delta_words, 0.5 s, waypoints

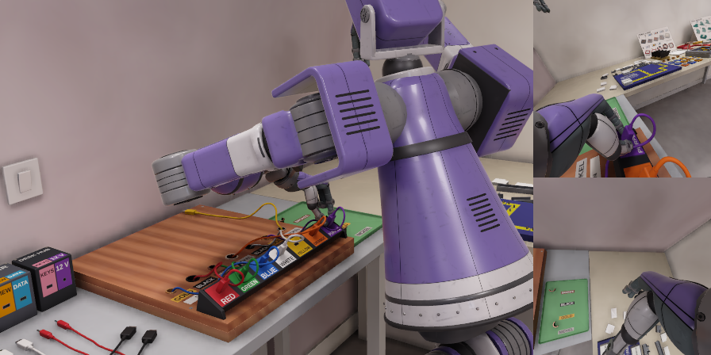R 257 208 1769, 9 88 -47, -21 47 85, 96, tips 15 -12 123, 21 106 124, 4 106 125, -13 107 122. L 118 551 1448, 32 93 -16, -64 8 -77, 6, tips 18 -32 124, 16 -61 126, 7 -45 62, -10 -43 56. Base. Camera 645, -1 29 96, 100 5 0

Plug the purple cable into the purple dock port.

R right 0t500500500 L right 0 close 6t500471488i505532485m500500500r500501501 B500500500
